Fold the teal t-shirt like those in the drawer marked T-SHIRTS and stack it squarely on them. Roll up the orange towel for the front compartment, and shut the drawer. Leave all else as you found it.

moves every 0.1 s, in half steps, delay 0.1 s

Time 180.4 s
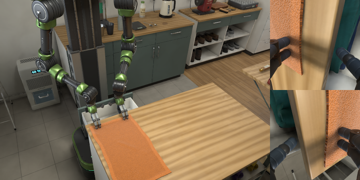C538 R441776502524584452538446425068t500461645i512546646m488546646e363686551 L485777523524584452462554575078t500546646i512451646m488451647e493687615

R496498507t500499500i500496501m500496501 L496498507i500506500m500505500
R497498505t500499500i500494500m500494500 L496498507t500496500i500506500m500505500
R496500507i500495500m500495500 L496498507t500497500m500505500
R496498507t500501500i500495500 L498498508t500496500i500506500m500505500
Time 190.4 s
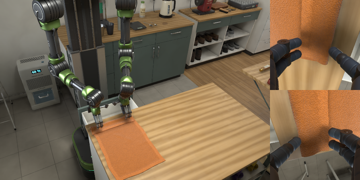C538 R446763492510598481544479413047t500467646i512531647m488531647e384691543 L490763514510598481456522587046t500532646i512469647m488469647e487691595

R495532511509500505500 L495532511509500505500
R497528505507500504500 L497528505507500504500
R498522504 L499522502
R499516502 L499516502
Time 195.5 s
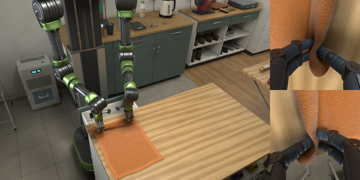C538 R451765482507599486545484412004t500489644i512509645m488510645e394691534 L495764505507599485456516588004t500511645i512489646m488490646e489691582

R504510488t500507497i500495498m500495498 L505508489m500499500
R505510491t500505498i500497499m500496499 L505510491t500500501
R503508495t500503499i500498499m500497499 L503508495i500501500
Ri500499500m500498500 Li500501500
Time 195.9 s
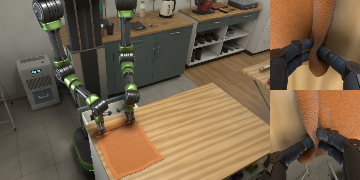C538 R452766480507599486545484412005t500488644i512510645m488511646e396691532 L497766502507599486455516588005t500512645i512489646m488489646e489691578

Rt500502500 L500502500
Ri500499500 Lm500501500
Rt500501500m500498499
Ri500499500
Rm500499500
Rt500501500i500499500 L500500500498500499500
R502498501492500494500t500499500i500501500m500501500 L498496499491500495500t500501500i500499500m500499500
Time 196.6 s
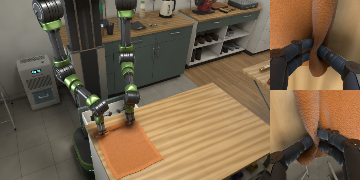C538 R452767479507599486545484412007t500488645i512511646m488512647e396691531 L497767502507599486455516588006t500512646i512489647m488490646e489690578

R504494500482500491500t500497500i500503500m500503500 L496494498482500491500t500503500i500498500m500497500
R504492500475500487500t500493501i500507500m500507500 L497492496475500487500t500508500i500493500m500492500
R504488497470500484500t500495501i500505500m500505500 L500488496470500484500t500504500i500497500m500496500
R502486496468500484500t500491500i500508500m500507500 L501486494468500484500t500510500i500491500m500491500
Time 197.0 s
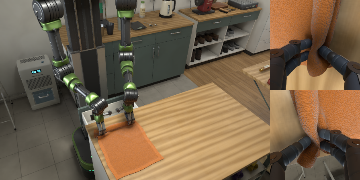C538 R453766479512596476544474414015t500483645i512515646m488516647e393691534 L497766501512596476456526586014t500517646i512485647m488485646e488691582

R504484493468500484500t500495500i500504500m500504500 L504484493468500484500t500506500i500496500m500496500
R505486491468500484500t500493500i500507500m500507500 L504486493468500484500t500509500i500492500m500492500
R505486491468500484500t500497500i500504500m500504500 L505488491468500484500t500503500i500496500m500496500
R505490491470500484500t500495500i500506500m500506500 L505490491470500484500t500504500i500493500m500493500
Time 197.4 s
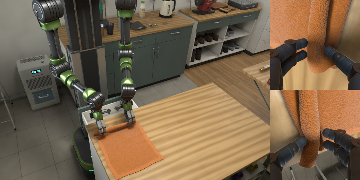C538 R454764477520589459540454421029t500476646i512522646m488522647e386691541 L498764499521589460460545580030t500525646i512478647m488478646e488691591

R505490491472500485500 L505490491472500485500
R505492489475500487500t500496500i500505500m500505500 L505490489475500487500t500504500i500495500m500495500
R507492490479500489500t500497500i500504500 L505492491479500489500
R504496493484500492500t500497500m500503500 L505494491481500493500t500503500i500497500m500497500
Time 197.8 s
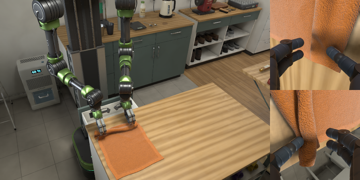C538 R455762475527580446536439429039t500471646i512528647m488528647e381690545 L499762497528580446464560571039t500529646i512473647m488472647e487691598

R503498495488500494500 L503498495487500495500
R502498496491500495500 L501500498491500495500
hold
hold
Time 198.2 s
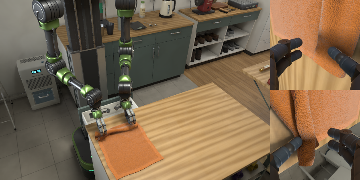C538 R456761473530575440534433433044t500469646i512530647m488530647e378690547 L499761496530574441466567566043t500531646i512470647m488470647e488690601

hold
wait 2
R497500505511500505500
R496500507521500511500
R497500505530500516500
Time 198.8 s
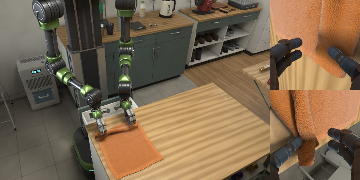C538 R456761474529575441534434433044t500469646i512530647m488530647e378690547 L499761496531574440467567566044t500531646i512470647m488470647e488690602

R499500502536500518500 L500498500
R500502500537500519500
R501504498538500517500t500501500i500499500m500499500
R500508500537500516500
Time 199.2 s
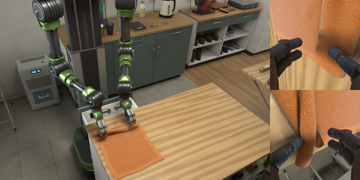C538 R455762474522587456540451422044t500469646i512530647m488530647e386691541 L499761496531574440467567566044t500531646i512470647m488470647e488690602

R500510500534500517500t500504500i500497500m500497500
R499508502527500514500t500508498i500494499m500493499
R499506502518500509500t500503500i500497500m500496500
R499504502509500505500t500505499i500496499m500496499
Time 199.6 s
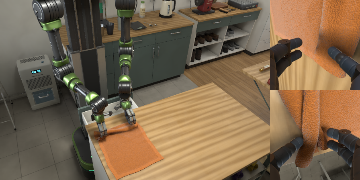C538 R455764474513596474543471415037t500473645i512527646m488527647e394691533 L500761495531574440467567566044t500531646i512470647m488470647e488690602

R498502504t500516495i500487497m500488496
R498500504502500501500t500528488i500478493m500478492
R497500505t500529486i500476491m500476491
Rt500521490i500481493m500481493
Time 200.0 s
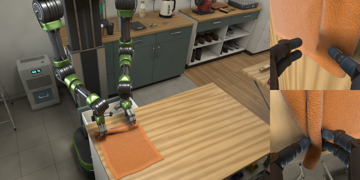C538 R455764475511597478544476413009t500488640i512515644m488515643e396691532 L499761496531574440467567566044t500531646i512470647m488470647e488690602

Rt500514494i500486495m500486496
R498500504t500516492i500485494m500485494
Rt500517491i500483493m500483493
R498500504t500518491m500483493
R498498504t500518490i500483492
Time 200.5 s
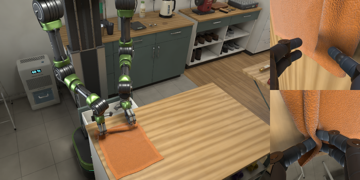C538 R455765475511597479544476413000t500494639i512510643m488510643e396691532 L500761496531574440467567566044t500531646i512470647m488470647e488690602

Rt500519490i500482492m500482492
Rt500519489
hold
Rt500520488i500481491m500481491
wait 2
R494498512498500499500
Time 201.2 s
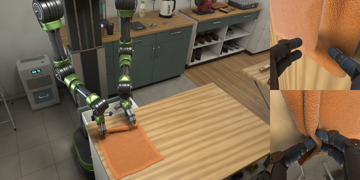C538 R455765476511597479544476413000t500494640i512509644m488509644e396691532 L500761496531574440467567566044t500531646i512470647m488470647e488690602

R487496525
R484492532
R483490534496500498500t500520489
R483488534
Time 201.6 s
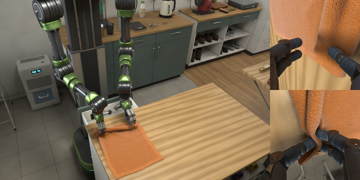C538 R453764479511597478544475414000t500494640i512509644m488509644e393691534 L500761495531574440467567566044t500531646i512470647m488470647e488690602

R484488532
R485486528498500499500m500482491
R488486523498500499500t500519490i500482492m500482492
R492484516t500518490i500483492m500483492
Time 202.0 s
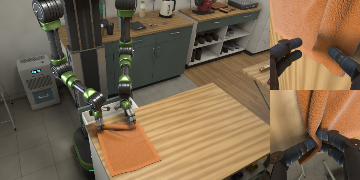C538 R450762484512596476544473414000t500494641i512510644m488509644e389691539 L499761496531574440467567566044t500531646i512470647m488470647e488690602

R495484509500500500500t500517491m500483493
R497486505502500501500t500516492i500484493m500484493
R499488502t500515493i500486494m500486494
R499492502502500501500t500514493m500487494
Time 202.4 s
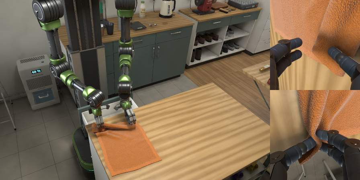C538 R450760485512596476544474414000t500494641i512510645m488509645e387691540 L499761496531574440467567566044t500531646i512470647m488470647e488690602

Rt500512495i500488495m500488495
Rt500510496i500489496m500489496
Rt500509496i500490496m500490496
Rt500507497i500491496m500491496
Rt500505498i500493497m500493497
R502498496t500502500i500495498m500495499
R505498489t500501500i500496499m500496499
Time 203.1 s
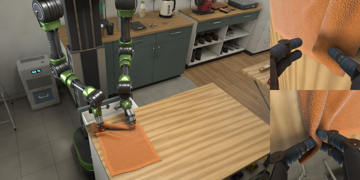C538 R450759485512597477544474414000t500493642i512510646m488510645e387691540 L499761495531574440467567566044t500531646i512470647m488470647e488690602

R511498483t500501501i500497499m500497499
R513498480t500500501i500498499
R515500479t500499501m500498499
R515504479502500501500t500499501i500499500m500499500
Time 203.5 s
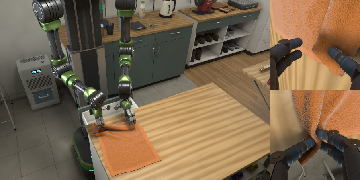C538 R451759482512597477544474414001t500492644i512510646m488510646e389691538 L500761495531574440467567566044t500531646i512470647m488470647e488690602

R515510479504500502500t500499501
R515514479505500503500t500499501
R515518479505500503500
R515518480505500503500
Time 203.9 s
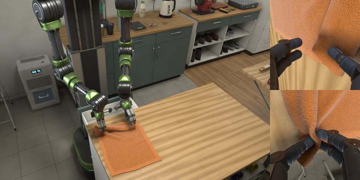C538 R454761479510597479544477413003t500490645i512511647m488510646e393691534 L499761496531574440467567566044t500531646i512470647m488470647e488690602

R513520484
R509522487505500503500
R507520490
hold
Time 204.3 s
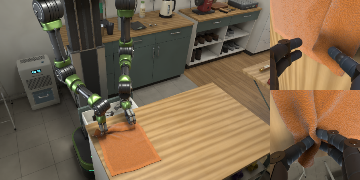C538 R456764476509598482544480413003t500490645i512510647m488510646e398690530 L500761495531574440467567566044t500531646i512470647m488470647e488690602

hold
hold
hold
R500496500491500495500t500499500i500500499m500500501
R502492496482500491500t500497500i500502500m500502500
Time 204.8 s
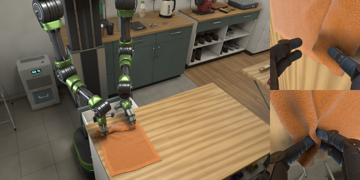C538 R457765475509598483544481412003t500490645i512510647m488510646e399690528 L499761496531574440467567566044t500531646i512470647m488470647e488690602

R503490495473500486500t500493500i500506500m500506500
R503486495470500484500t500496500i500504500m500504499
R504486493468500484500t500490500i500509500m500509500
R505484491468500484500t500496500i500504500m500504500
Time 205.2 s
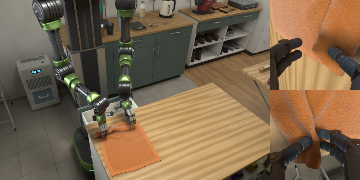C538 R458764474516594469542465416013t500484645i512515646m488515646e395691533 L499761496531574440467567566044t500531646i512470647m488470647e488690602

R504488488468500484500t500492500i500508500m500508500
R505490487468500484500t500496500i500504500m500504500
R508492484470500484500t500493500i500508500m500508500
R508492484472500485500t500496500i500504500m500504500
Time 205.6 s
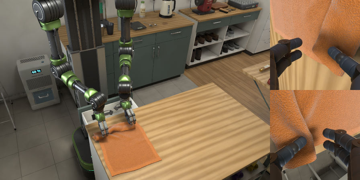C538 R459762471524585453538447424029t500476645i512522646m488522646e388691539 L500761495531574440467567566044t500531646i512470647m488470647e488690602

R506496488475500487500t500495500i500506500m500506500
R505498491479500489500
hold
Rt500499500
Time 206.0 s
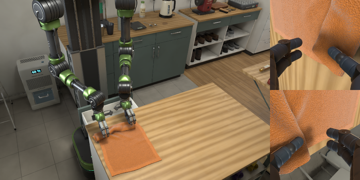C538 R460761468529576442534435433040t500471645i512528646m488528647e384691542 L500761495531574440467567566044t500531646i512470647m488470647e488690602

hold
hold
R496486503505500503500t500496500i500504500m500504500 L498488504505500503500t500503500i500497500m500497500
R495474506511500505500 L496478507511500505500t500504500i500496500m500496500
R493468510514500507500t500493500i500507500m500507500 L495470509514500507500t500506500i500494500m500494500
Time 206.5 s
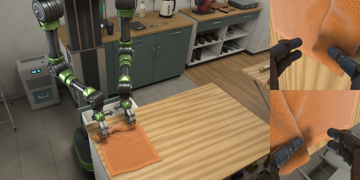C538 R460761468530575441534434433042t500470645i512529646m488529647e384691543 L499761496530575441466567567045t500531646i512470647m488470647e488690601

R491470513516500508500t500496500i500504500m500504500 L495472511516500508500t500503500i500497500m500497500
R488474519516500508500t500495500i500505500m500505500 L494474512516500508500t500504500i500495500m500496500
R485480526516500508500t500496500i500504500m500504500 L492478516518500509500t500503500m500496500
R480484535518500509500t500496500i500504500m500504500 L489480521518500509500t500504500i500496500m500496500
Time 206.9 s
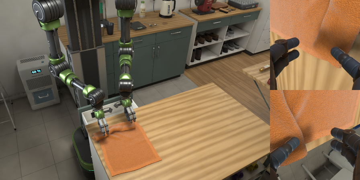C538 R459756470526581448537441428054t500464645i512535646m488535647e385691542 L499757497527581447464559572054t500536646i512465647m488465647e487690599

R474488543518500509500t500496500i500504500m500504500 L487484525518500509500t500503500i500497500m500496500
R470490550518500509500m500504500 L486486527518500509500t500504500i500497500m500497500
R471492552516500508500t500498500 L486490527516500508500i500497500
R477494540512500506500 L489494521512500506500
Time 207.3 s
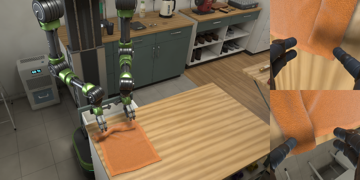C538 R455754477522587456539451422063t500459645i512539646m488540647e384691543 L497754501522587456461549578063t500540646i512461647m488461647e487691598

Ri500501500 L494496512m500499500
hold
hold
hold
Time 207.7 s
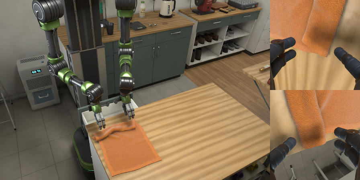C538 R452753482520590461541456420065t500458645i512540646m488541647e382691544 L495753504520590461459544580066t500542646i512459647m488460646e487691597

R495510502507500504500t500502500i500498500m500497500 L490510497507500504500t500497500i500503500m500502500
R488522501514500507500t500507500i500495500m500495500 L480522494514500507500t500493499i500505500m500505500
R489534499518500509500t500503500i500497500m500497500 L481536493520500510500t500497500i500503500m500503500
R493542496520500510500t500506500i500496500m500496500 L489542495520500510500t500495499i500505499m500505499
